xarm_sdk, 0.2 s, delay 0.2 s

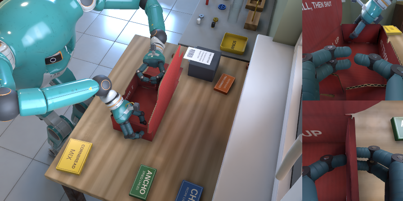R 646 -121 35, 65 5 -76, 20 -97 10, 7, tips 0 -16 129, 12 8 130, -12 7 130. L 558 66 83, 39 -91 -13, -92 -38 -10, 4, tips 0 11 130, 12 -10 130, -12 -10 131. Base. Camera 1011 -630 1000, -34 53 -78, 84 54 0
right.set_servo_cartesian([645.9, -121.2, 34.8, 172.2, -39.8, 16.5])
right.set_gripper_position(47)
right.move_thumb(0.0, -16.2, 128.9)
right.move_index(11.5, 8.4, 129.9)
right.move_middle(-11.5, 7.2, 129.5)
left.set_servo_cartesian([557.7, 65.7, 83.3, -142.3, -80.5, -104.9])
left.set_gripper_position(24)
left.move_thumb(0.0, 10.9, 129.6)
left.move_index(11.5, -10.0, 130.3)
left.move_middle(-11.5, -9.5, 130.8)
base.move(0.0, 0.0, 0.0)

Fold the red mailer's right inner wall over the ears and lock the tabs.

right.set_servo_cartesian([648.2, -120.7, 3.7, 171.3, -39.1, 17.1])
right.set_gripper_position(0)
right.move_thumb(0.0, -11.4, 126.8)
right.move_index(11.5, 4.0, 128.0)
right.move_middle(-11.5, 3.7, 127.9)
left.set_servo_cartesian([562.5, 66.0, 64.5, -143.5, -81.6, -104.1])
left.set_gripper_position(60)
left.move_thumb(0.0, 11.5, 129.9)
left.move_index(11.5, -10.2, 130.3)
left.move_middle(-11.5, -19.2, 134.3)
